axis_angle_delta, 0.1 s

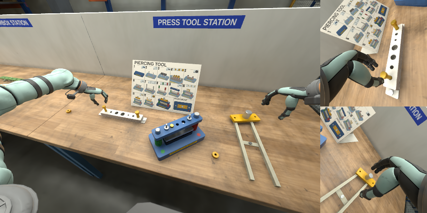R 523 -300 221, 0 0 -100, 97 26 0, 61, tips 12 3 104, 20 76 106, 5 76 106. L 537 486 101, 0 0 -100, -73 68 0, 30, tips 12 -18 105, 20 -61 105, 5 -61 105. Base. Camera 142 22 519, 71 20 -68, 24 -97 -3

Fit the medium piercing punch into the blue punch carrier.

right position: 0.0 0.0 0.0; gripper: 6.0; thumb: 0.0 -0.1 0.0; index: 0.0 0.0 0.0; middle: 0.0 0.0 0.0
left position: -0.1 -0.2 0.0; gripper: 3.0; thumb: 0.0 0.0 0.0; index: 0.0 0.1 0.0; middle: 0.0 -0.1 0.0
base: 0.0 0.0 0.0
